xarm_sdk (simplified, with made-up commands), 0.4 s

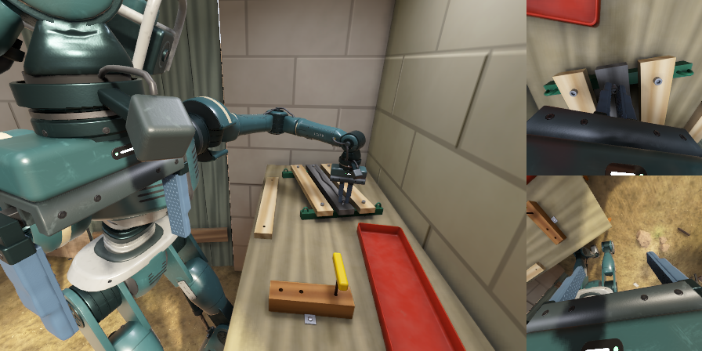R 320 -252 1161, 0 0 -100, 0 -100 0, 110. L 436 453 889, 0 1 -100, -99 -16 0, 12. Base. Camera 496 -360 1322, -38 83 -41, 91 42 0
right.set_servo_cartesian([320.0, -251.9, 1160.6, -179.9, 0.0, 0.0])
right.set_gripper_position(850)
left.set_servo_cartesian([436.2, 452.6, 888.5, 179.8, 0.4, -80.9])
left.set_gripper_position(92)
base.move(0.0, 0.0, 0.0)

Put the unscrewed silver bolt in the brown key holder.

left.set_servo_cartesian([436.3, 450.3, 919.6, 179.6, 0.9, -81.4])
left.set_gripper_position(0)
base.move(-0.2, 0.0, 0.0)
